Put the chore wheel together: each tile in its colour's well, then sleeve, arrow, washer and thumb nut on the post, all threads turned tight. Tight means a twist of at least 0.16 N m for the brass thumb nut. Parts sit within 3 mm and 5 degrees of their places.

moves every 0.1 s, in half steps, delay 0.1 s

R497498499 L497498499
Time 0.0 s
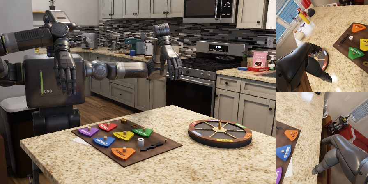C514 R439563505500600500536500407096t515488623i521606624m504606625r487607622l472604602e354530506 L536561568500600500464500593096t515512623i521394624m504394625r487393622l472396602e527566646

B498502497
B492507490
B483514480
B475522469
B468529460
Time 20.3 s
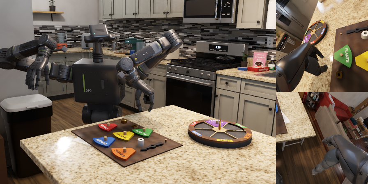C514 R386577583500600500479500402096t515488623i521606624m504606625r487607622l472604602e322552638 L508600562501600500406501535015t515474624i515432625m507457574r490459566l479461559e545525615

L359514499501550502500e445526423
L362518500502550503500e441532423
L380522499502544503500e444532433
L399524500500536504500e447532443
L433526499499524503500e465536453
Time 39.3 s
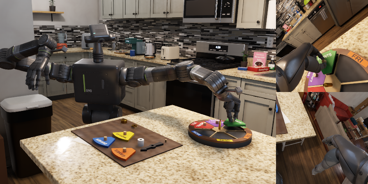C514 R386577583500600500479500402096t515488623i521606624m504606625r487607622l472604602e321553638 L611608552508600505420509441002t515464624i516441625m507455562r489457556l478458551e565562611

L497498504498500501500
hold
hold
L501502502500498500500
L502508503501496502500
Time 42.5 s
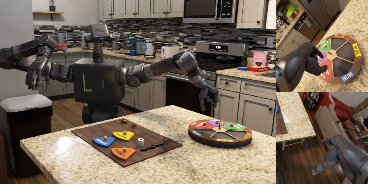C514 R386577583500600500479500402096t515488623i521606624m504606625r487607622l472604602e321552638 L577592544500600501403500477016t514475624i515431626m506456572r490459565l478461559e563547617

L367494472501548502500m500500502r500501501e471466484
L364498471500548500500
L365502473498548501500
L365506473498548501500
L367506472499548503500
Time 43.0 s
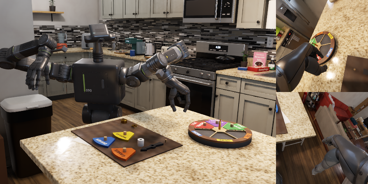C514 R386577583500600500479500402096t515488623i521606624m504606625r487607622l472604602e322552638 L545592537500600501402500518016t514475624i515431626m506456574r490460566l478461559e555538613

L367508472501548502500e457490460
L367512472499548503500e456494458
L370516472498546501500e451494459
L367516472498546501500e449502455
L368518473498546501500e451516450
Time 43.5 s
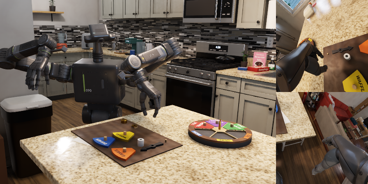C514 R386577583500600500479500402096t515488623i521606624m504606625r487607622l472604602e321552638 L512596530501600501416500555016t514475624i515431626m506456574r490460566l478461559e544534603

L370522472499546503500e458532446
L372526473499548503500e452530447
L377530473499546503500e444520454
L390532477498540501500e443516461
L410530482498532501500e458532462
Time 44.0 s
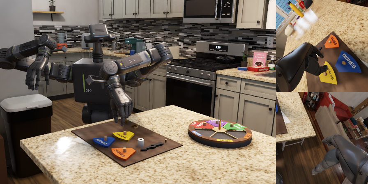C514 R386577583500600500479500402096t515488623i521606624m504606625r487607622l472604602e321552638 L480603523500600501444499583016t514475624i515431626m506456574r490460566l478461559e531539591

L443530489498522501500e478540469
L468526493498512501500e494540478
L487514498e498524488
hold
hold
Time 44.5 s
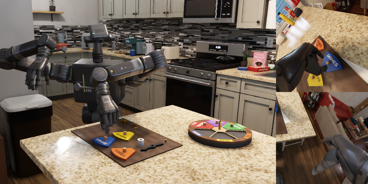C514 R386577583500600500479500402096t515488623i521606624m504606625r487607622l472604602e321553638 L469609520501600500456500590016t514475624i515431626m506456574r490460566l478461559e524547584

L501498502
hold
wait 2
L504498503
hold
hold
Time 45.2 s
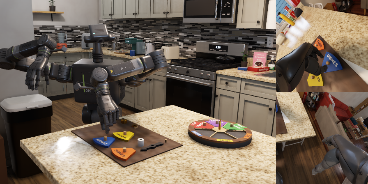C514 R386577583500600500479500402096t515488623i521606624m504606625r487607622l472604602e321553638 L469609520500600500456500590016t514475624i515431626m506456574r490460566l478461559e525547584

hold
L501510502501502502500
L501522502t501497500i500504500
L501532502t500495500i500506500
L501532502t500495500i500506500
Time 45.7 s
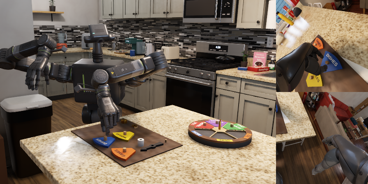C514 R386577583500600500479500402096t515488623i521606624m504606625r487607622l472604602e321553638 L469612520500600501456499590013t515473624i515433626m506456574r490460566l478461559e525548584

L501528502t500496500i500507500
L501520502t500496500i501507500
Lt500496500i501507500
Lt500496500i501507499
Lt501497499i501505498
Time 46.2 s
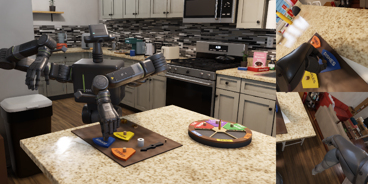C514 R386577583500600500479500402096t515488623i521606624m504606625r487607622l472604602e321553638 L469617520500600500456499590004t515468625i516442626m506456574r490460566l478461559e525550583

Lt501493498i501509497m500500498r500500498l501500498
Lt501488496i502512495m500500497r500500497
L501492502m500500497r500500497l501500497
L501480502t501488496i502512496m500500497r500500497
L514464504m500500497r500500497l501500498
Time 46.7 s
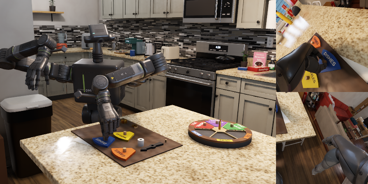C514 R386577583500600500479500402096t515488623i521606624m504606625r487607622l472604602e321553638 L469617520500600501456499590002t515467624i516443625m506456571r490460563l479461557e525550583

L533450506498502501500m500500497r500500497l501499498
L567446513498506501500e565492534
L599448517498508501500m500500497r500499497l500500498e596502552
L625458522499510503500
L635466523497512504500m500500497r500499497l500500498
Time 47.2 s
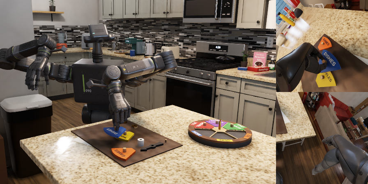C514 R385577583500600500479500402096t515488623i521606624m504606625r487607622l472604602e321553638 L481607522499600500459500591002t515467624i516443626m506456567r490460560l479460554e537548589

L635476523499512503500
L635482523498512501500m500500497r500499498l500499499
L633486524498512501500
L635490523498512501500
L633492524499510503500m500499499r499498499l500499499
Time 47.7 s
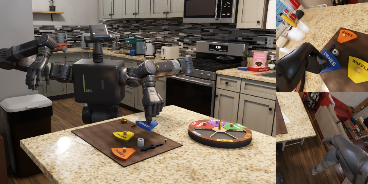C514 R386577583500600500479500402096t515488623i521606624m504606625r487607622l472604602e321553638 L517601528496600498470501595002t515467624i516443626m506456563r490458556l478459552e562556610

L635496523499510503500
L633498524499512503500
L635500523498512501500
L632504522498512501500
L635510523498512501500
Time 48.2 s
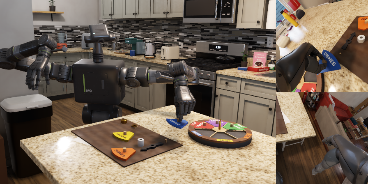C514 R386577583500600500479500402096t515488623i521606624m504606625r487607622l472604602e321553638 L547601532494600498478501598003t515467624i516443626m506455562r490457556l478458551e575572628

L622516521498512501500
L605520519498510501500e509532527
L577522514498506501500e506518519
L549524509500504500500e503510514
L524518505
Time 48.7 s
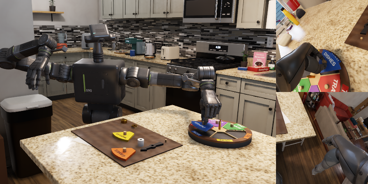C514 R386577583500600500479500402096t515488623i521606624m504606625r487607622l472604602e321553638 L576606537491600497486502599003t515467624i516443626m506455562r490457556l478458551e577582637

hold
L500500500499500498500
hold
hold
hold
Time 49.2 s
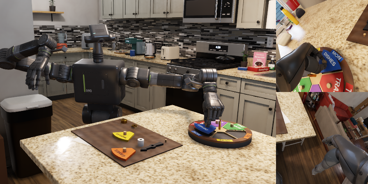C514 R386577583500600500479500402096t515488623i521606624m504606625r487607622l472604602e321553638 L579608537492600497487502599003t515467624i516443626m506455562r490457556l478458551e578583637

hold
L497496502
L494496501
hold
L497496502
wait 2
L501502502499500503500
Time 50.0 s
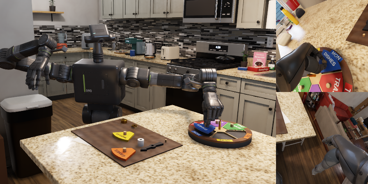C514 R386577583500600500479500402096t515488623i521606624m504606625r487607622l472604602e321553638 L578608537492600497487502599003t515467624i516443626m506455562r490457556l478458551e578583637

L504506503498500505500
L504510503498498505500
L503512501
L504510503
L505506504
